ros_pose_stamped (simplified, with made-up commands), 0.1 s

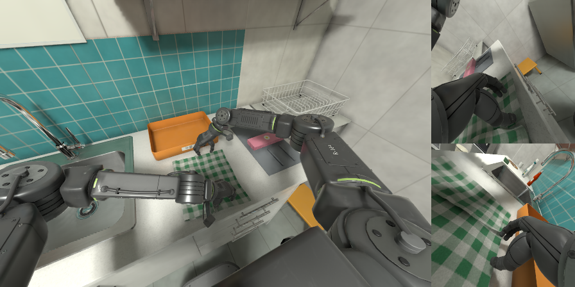R 564 -166 33, 0 1 -100, 16 99 1, 43, tips 12 12 104, 20 68 105, 5 68 105, -8 34 56, -18 33 50. L 317 -147 33, 0 -3 -100, -16 99 -3, 43, tips 13 -11 104, 20 -67 105, 5 -67 105, -8 -34 55, -18 -33 50. Base. Camera 130 -34 538, 65 -28 -70, -39 -92 0
right_pose: {position: {x: 0.5639, y: -0.1664, z: 0.0325}, orientation: {x: 0.078, y: 0.997, z: 0.004, w: 0.001}}
right_gripper: {position: 0.0433}
right_thumb: {thumb_x: 0.0124, thumb_y: 0.0117, thumb_z: 0.1041}
right_index: {index_x: 0.0197, index_y: 0.0675, index_z: 0.1051}
right_middle: {middle_x: 0.0052, middle_y: 0.0677, middle_z: 0.1051}
right_ring: {ring_x: -0.0082, ring_y: 0.0342, ring_z: 0.0557}
right_little: {little_x: -0.0177, little_y: 0.0334, little_z: 0.0499}
left_pose: {position: {x: 0.3172, y: -0.1468, z: 0.0331}, orientation: {x: 0.079, y: -0.997, z: 0.013, w: 0.001}}
left_gripper: {position: 0.0433}
left_thumb: {thumb_x: 0.0127, thumb_y: -0.0115, thumb_z: 0.1045}
left_index: {index_x: 0.0202, index_y: -0.0674, index_z: 0.1052}
left_middle: {middle_x: 0.0054, middle_y: -0.0675, middle_z: 0.1052}
left_ring: {ring_x: -0.0084, ring_y: -0.0338, ring_z: 0.0552}
left_little: {little_x: -0.0179, little_y: -0.0331, little_z: 0.0502}
base: {forward: 0.0000, left: 0.0000, turn_left: 0.000}

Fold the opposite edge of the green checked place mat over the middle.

right_pose: {position: {x: 0.5590, y: -0.2174, z: 0.0459}, orientation: {x: 0.078, y: 0.997, z: 0.012, w: 0.000}}
right_gripper: {position: 0.0446}
right_thumb: {thumb_x: 0.0125, thumb_y: 0.0107, thumb_z: 0.1041}
right_index: {index_x: 0.0197, index_y: 0.0683, index_z: 0.1051}
right_middle: {middle_x: 0.0052, middle_y: 0.0683, middle_z: 0.1051}
right_little: {little_x: -0.0174, little_y: 0.0334, little_z: 0.0500}
left_pose: {position: {x: 0.3132, y: -0.1968, z: 0.0467}, orientation: {x: 0.078, y: -0.997, z: 0.011, w: 0.000}}
left_gripper: {position: 0.0446}
left_thumb: {thumb_x: 0.0128, thumb_y: -0.0104, thumb_z: 0.1044}
left_index: {index_x: 0.0202, index_y: -0.0681, index_z: 0.1052}
left_middle: {middle_x: 0.0053, middle_y: -0.0681, middle_z: 0.1051}
left_ring: {ring_x: -0.0085, ring_y: -0.0338, ring_z: 0.0552}
left_little: {little_x: -0.0174, little_y: -0.0331, little_z: 0.0498}
